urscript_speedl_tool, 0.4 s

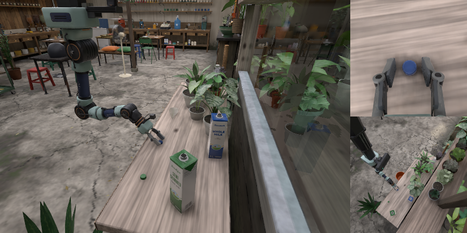R -81 620 858, 72 64 -26, -34 0 -94, 45. Base. Camera 1449, 0 48 88, 100 -1 0

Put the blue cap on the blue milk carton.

speedl(in_tool([0.000, 0.000, 0.000, 0.00, 0.00, 0.00]), a=5)
rq_move(211)
set_base([0.000, 0.000, 0.000])
